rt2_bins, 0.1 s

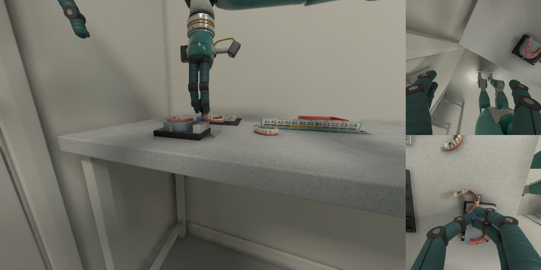R 510 -43 67, -8 -1 -100, -96 27 7, 0, tips 0 -10 145, 12 10 147, -12 4 145. L 452 231 192, 0 0 -100, 0 -100 0, 126, tips 0 75 145, 12 -74 147, -12 -74 147. Base. Camera 186 -10 79, 96 -10 -24, -11 -99 0

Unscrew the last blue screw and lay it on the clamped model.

0 128 128 128 128 128 128 255 128 128 128 128 128 128 128 128 128 128 128 128 128 128 128 0 128 128 128 128 128 128 128 128 128 128 128 128
